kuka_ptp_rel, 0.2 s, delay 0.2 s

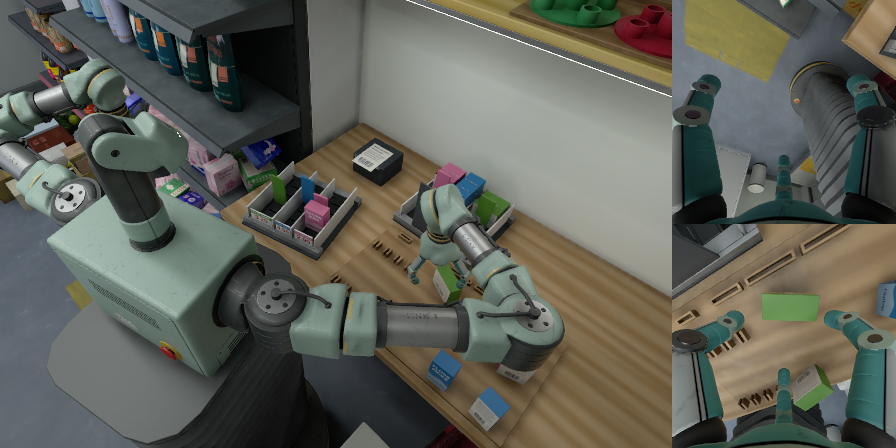R joints 92 70 -95 121 -134 106 -1, 424 -380 102, 12 -11 -99, -94 -32 -8, 99, tips 0 -57 147, 50 29 147, -50 29 147. L joints 110 89 -87 136 -122 133 -48, 272 400 205, 0 0 -100, 68 -74 0, 142, tips 0 82 147, 71 -41 147, -71 -41 147. Torso joints 383. Base. Camera -200 -450 929, 57 32 -75, 50 -87 1

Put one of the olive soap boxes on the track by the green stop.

R: PTP_REL {A1 -0.10, A2 0.08, A3 0.00, A4 0.08, A5 -0.04, A6 -0.11, A7 0.08}
R: GRIP(99.3)
L: PTP_REL {A1 0.04, A2 0.02, A3 0.04, A4 0.09, A5 0.02, A6 0.04, A7 0.05}
